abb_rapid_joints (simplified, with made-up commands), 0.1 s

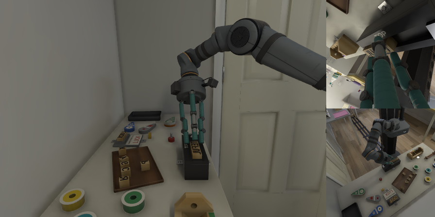R joints 47 -8 52 61 -18 123 -94, 503 -225 87, -12 63 -77, 13 -76 -64, 37. Torso joints 663. Base. Camera 459 311 320, 24 -94 -25, -97 -24 -4
MoveAbsJ [46.6,-8.1,51.5,61.1,-17.7,122.6,-94.1], v10, fine, tool0;
g_MoveTo 37.3;
Set_torso [663.3];
Set_base [0.0,0.0,0.0];

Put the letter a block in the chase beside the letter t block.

MoveAbsJ [46.7,-8.1,50.6,60.2,-18.8,124.8,-94.4], v80, fine, tool0;
g_MoveTo 36.7;
Set_base [-0.1,0.0,0.0];
